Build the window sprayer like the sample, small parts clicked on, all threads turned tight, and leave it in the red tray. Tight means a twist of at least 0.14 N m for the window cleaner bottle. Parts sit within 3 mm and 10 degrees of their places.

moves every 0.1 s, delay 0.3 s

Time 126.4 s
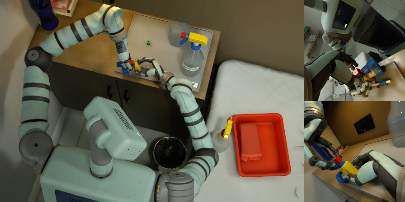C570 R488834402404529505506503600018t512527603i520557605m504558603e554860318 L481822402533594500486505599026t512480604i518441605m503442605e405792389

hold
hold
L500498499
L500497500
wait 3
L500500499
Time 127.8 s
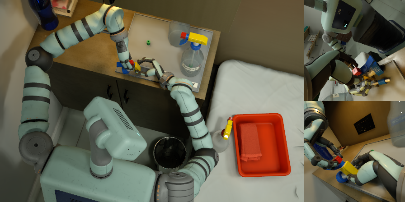C570 R488834402404529505506503600018t512527603i520557605m504558603e554860318 L482823402533594500486505599026t512480604i518441605m503442605e405792389

Lt503474493i499518494m501517492
Lt504470488i499518494m501517492
Lt506467482i499517493m501517491
Lt505467481i499517492m500516491
Lt503468480
Lt502468480m497516490
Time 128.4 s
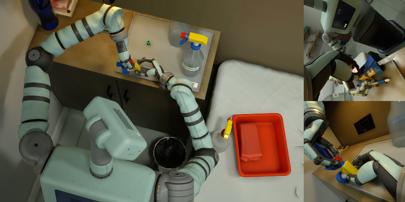C570 R488834402404529505506503600018t512527603i520557605m504558603e554860318 L482823403533594500486505599010t514471604i518449604m505449604e406792389

hold
Lt502467481
hold
hold
L499497498501503500500
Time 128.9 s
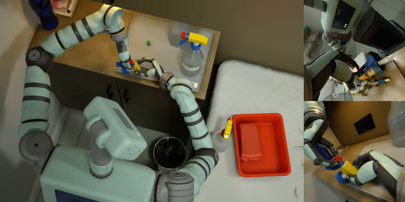C570 R488834402404529505506503600018t512527603i520557605m504558603e554860318 L482823402533594500486505599010t514471603i518449604m508449604e406792389

L499497498502506500500
L499497499502506500500
L499497499502506500500
L499498499503507500500
L499498499503507500500
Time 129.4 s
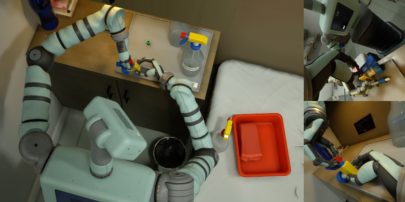C570 R488834402404529505506503600018t512527603i520557605m504558603e554860318 L482823402533594500491503600010t513471603i518449604m508449604e407791389

L499497498502506500500
L499498498502505500500
hold
hold
L499498499499498500500
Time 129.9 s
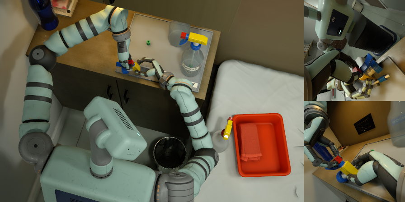C570 R488834402404529505506503600018t512527603i520557605m504558603e554860318 L482823402533594500503499600010t513471603i518449604m508449603e409789389

L499497499499497500500
L499496499499498500500
L498495498500499500500
L498495498
L498494499
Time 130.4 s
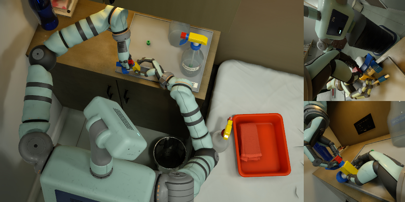C570 R488834402404529505506503600018t512527603i520557605m504558603e554860318 L482823403533594500502500600010t513471603i518449604m508449603e409789389

hold
hold
L498496498
hold
hold
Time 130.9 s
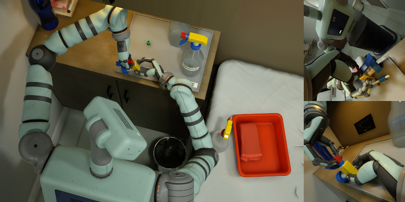C570 R488834402404528505506503600018t513527603i520557605m504557603e554860318 L482822403533595500501500600010t513471603i518449604m508449604e409789389

Lt502484493i499502498m500501498
Lt500513500i499492499m502491498
Lt501517500i499492499
Lt502516500i498492498m503492497
Lt500509500i500493500m500495501
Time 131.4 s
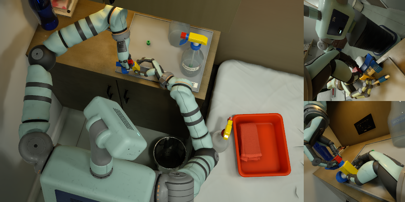C570 R488834401404528505506503600018t513527603i520557605m504557603e554860318 L481822403533594500501499600012t513471603i518447604m508447603e409789389

Lt499499501i500497502m497499503
Lt499495501i500500502m496502504
Lt499495501i500501502m496503502
hold
hold
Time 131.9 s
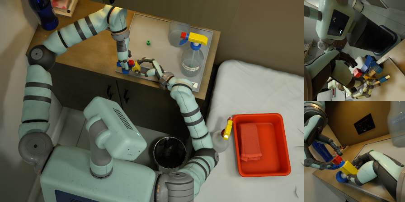C570 R488834402404529505506503600018t512527603i520557605m504558603e554860318 L481821402533594500501499600035t514486604i518439604m507437604e409788389

Li500501500
hold
L499498499
L499495499
L498492499
L496489499
L495486499
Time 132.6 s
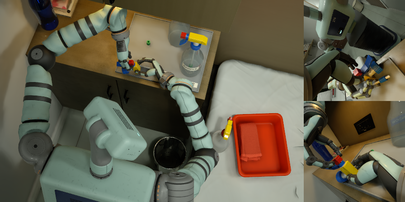C570 R488834402404529505506503600018t512527603i520557605m504558603e554860318 L481821402533594500501499600029t513482604i518440605m504440605e409788389

L496487499
L497491498
L498495498
hold
hold
